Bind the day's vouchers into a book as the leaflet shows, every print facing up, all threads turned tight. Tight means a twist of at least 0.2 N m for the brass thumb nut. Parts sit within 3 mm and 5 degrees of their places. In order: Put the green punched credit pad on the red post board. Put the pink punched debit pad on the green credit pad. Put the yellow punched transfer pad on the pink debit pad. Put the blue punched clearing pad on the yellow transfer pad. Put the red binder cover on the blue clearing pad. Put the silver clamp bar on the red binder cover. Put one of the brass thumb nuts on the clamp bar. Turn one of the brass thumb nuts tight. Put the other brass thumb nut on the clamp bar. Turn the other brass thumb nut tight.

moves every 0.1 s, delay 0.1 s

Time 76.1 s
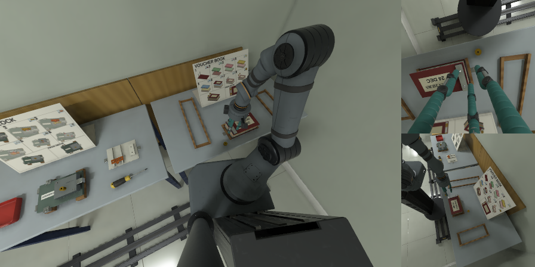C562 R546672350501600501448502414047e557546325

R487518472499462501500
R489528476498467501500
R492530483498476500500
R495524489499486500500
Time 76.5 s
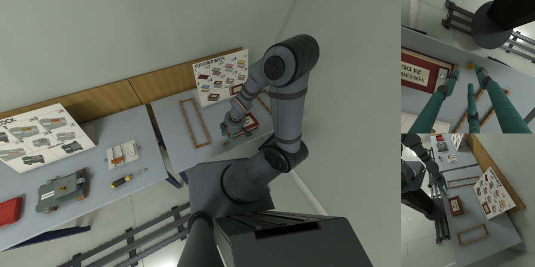C562 R541681338501600500500500400047e552550323

R498513494500493501500e503515488
hold
hold
hold
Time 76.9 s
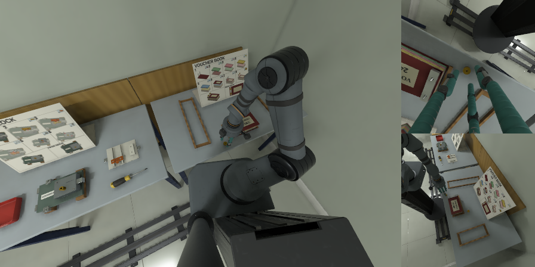C562 R540685337500600501510501400047e549556323

hold
hold
hold
R500500500
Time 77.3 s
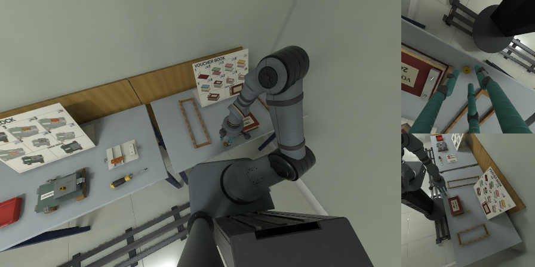C562 R540685336500600500510500400047e550555322

hold
hold
R501510502e499509503
R501520504e496518509
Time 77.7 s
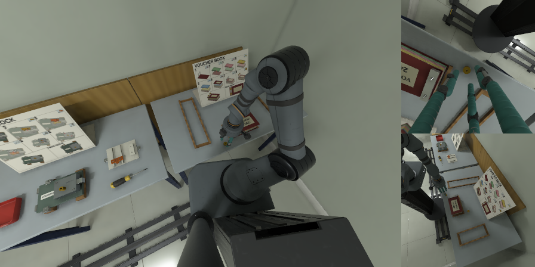C562 R540686336500600500510500400047e550555322

R501522503e495520510
R500519502
R500517500
R500515500
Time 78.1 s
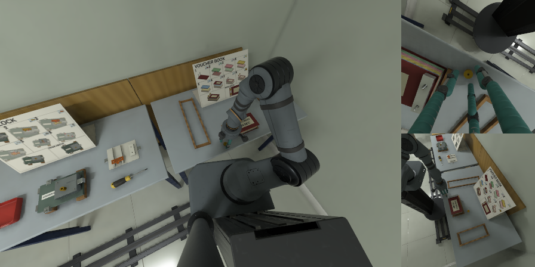C562 R540696337500600500510500400047e548564326

R500508501
R500502500
hold
hold
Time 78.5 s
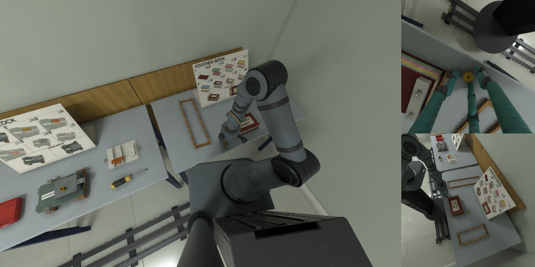C562 R540699338500600500510500400047e547568328

R500500500500500500470
hold
hold
hold
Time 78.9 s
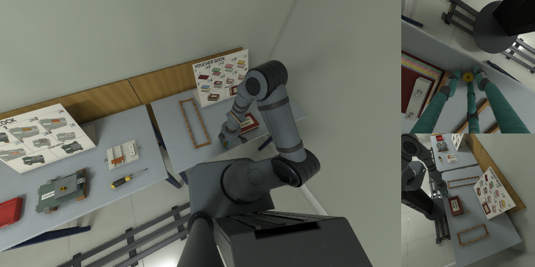C562 R540699337500600500509500400036e547568328

hold
hold
hold
R500500500500500500493
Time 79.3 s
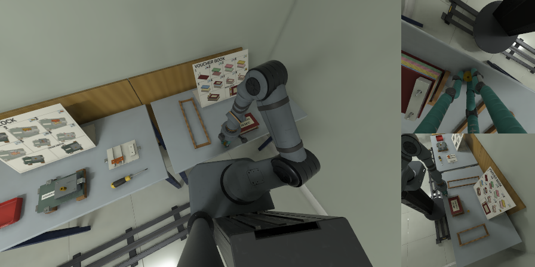C562 R540699337500600500509500400024e547568328

hold
R500498500
R500494500
R500482500
R500471502500498500500
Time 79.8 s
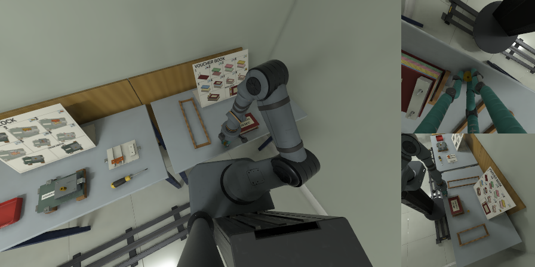C562 R540698337500600500510500400023e547567327

R501463508499490500500
R502460516499479500500
R504466524499468499500
R505475530500461499500
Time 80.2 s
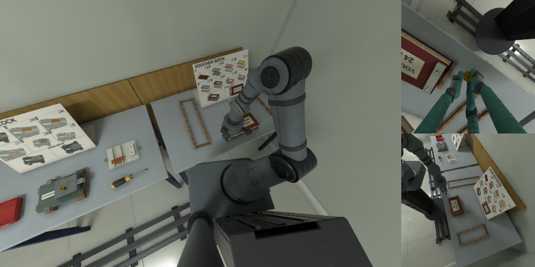C562 R540683341499600500526500403023e553554322

R504482533500458500500e509497506
R505488533500458500500
R505497532500459500500
R504505530501461500500
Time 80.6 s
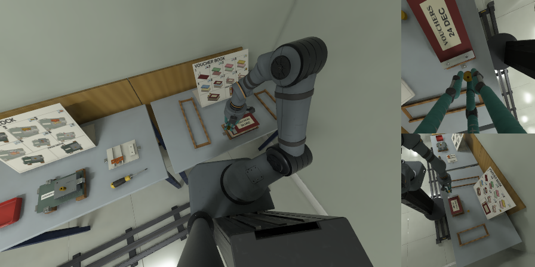C562 R542673355500600499577500436023e557551325

R504508524501468500500
R503506517501478500500
R501503509501488500500
hold
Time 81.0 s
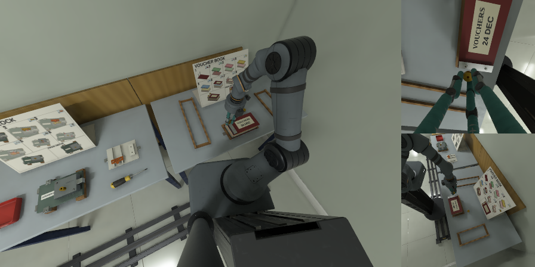C562 R544676365500600499598500479023e557555332

hold
R501500500
R501500501500500500500
R504502503500496500500
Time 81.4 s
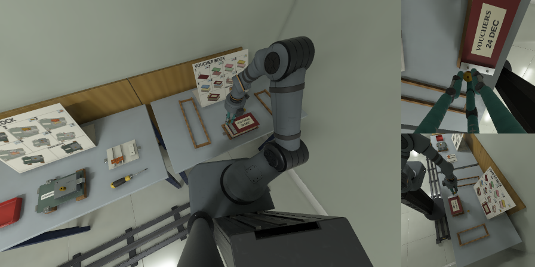C562 R544676366500600500599500483023e557555333

R506504505500492500500
R506505505500492500500
R505506504500494500500
R503507502
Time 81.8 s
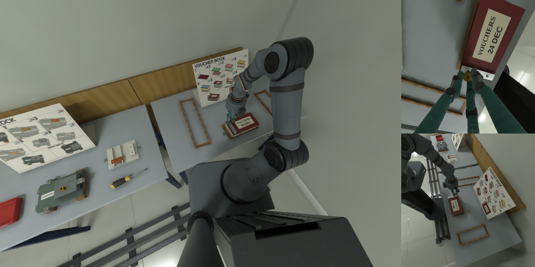C562 R546678368500600500600500492023e558556335

R501507501501499500500
R500506500
R500506500
R500504500
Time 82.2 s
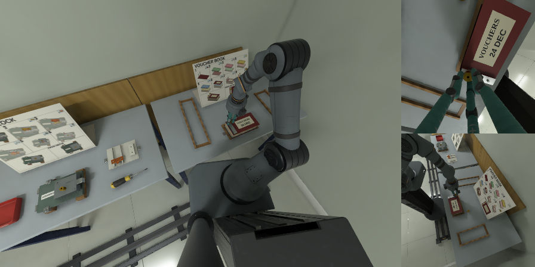C562 R547681369500600501600500495023e558558337

hold
hold
R500501500500523500500
R500501500500546499500
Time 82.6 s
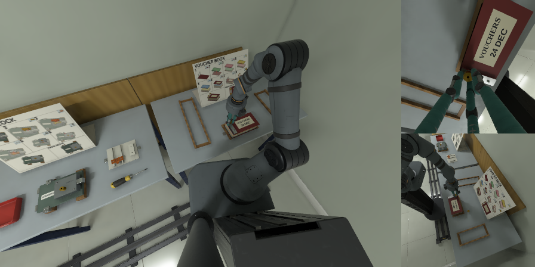C562 R547681368500600501600500495023e558559337

R501501500500554499500
R501501500500554500500e502503499
R501501500500554500500
R501501500500555499500
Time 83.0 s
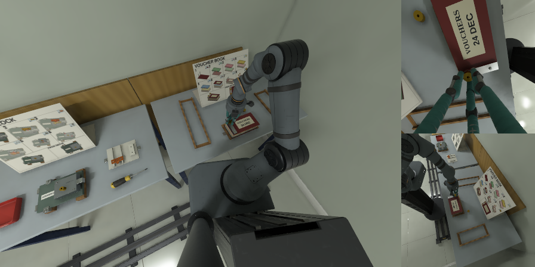C562 R547681368500600500569500428023e558559337

R501501500500555499500
R501501500500554499500
R501501499500554500500e502502498
R501501499501554499500
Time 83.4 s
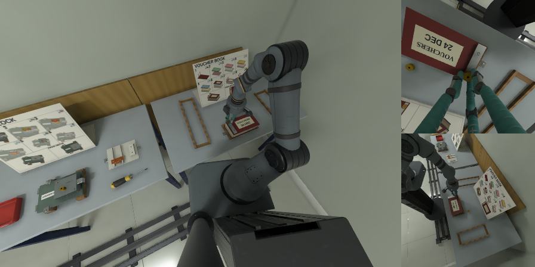C562 R547682369500600500493500400023e558559337

R501501499500554499500
R500501499500554500500
R500501499500554500500
R500501499500554500500e501504499
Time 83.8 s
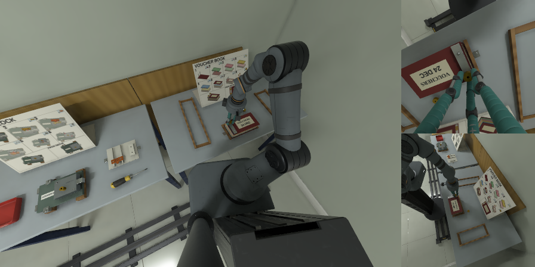C562 R547681369500600500421500438023e558559336

R500501499500554499500
R500501499500554499500
R500501499500554500500
R500501499501554500500
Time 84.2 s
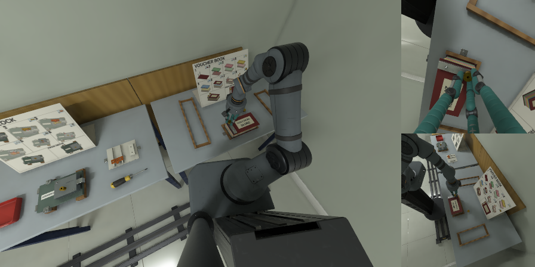C562 R547681369500600500401500517023e558560336

R500501499500554499500e501503496
R499501500500554499500
R499501500501554499500
R499501500501554499500
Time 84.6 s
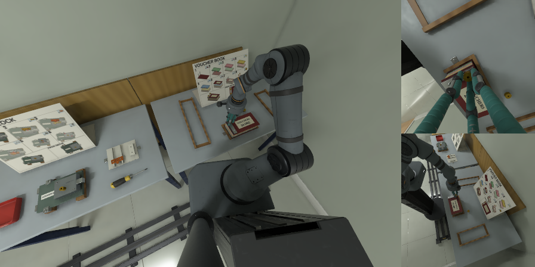C562 R547681369500600500446500584023e559561335

R500501500501554500500
R500501500500554500500
R500501500500554499500
R500501500500555499500
